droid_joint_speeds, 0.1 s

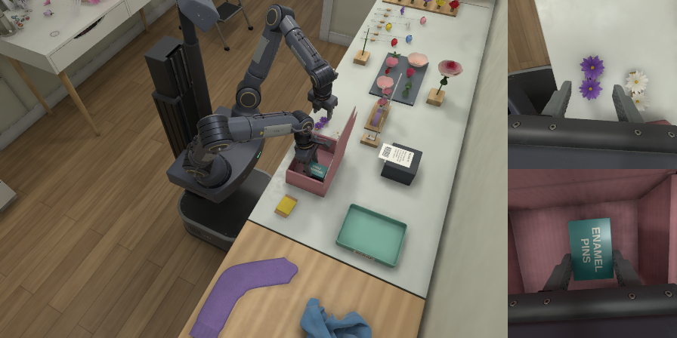R joints -14 29 27 99 -44 62 58, 458 -30 43, 27 0 -96, 0 -100 0, 54. L joints 26 15 52 104 -41 82 112, 400 217 77, 5 19 -98, 97 -25 0, 57. Torso joints 296. Base. Camera 668 -806 1117, -30 50 -81, 88 46 -4

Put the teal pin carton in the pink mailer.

[0.01, 0.07, -0.05, 0.10, -0.08, -0.15, 0.04, 0.55, 0.00, 0.00, 0.00, 0.00, 0.00, 0.00, 0.00, 0.48, 0.000, 0.000, 0.000, 0.00]
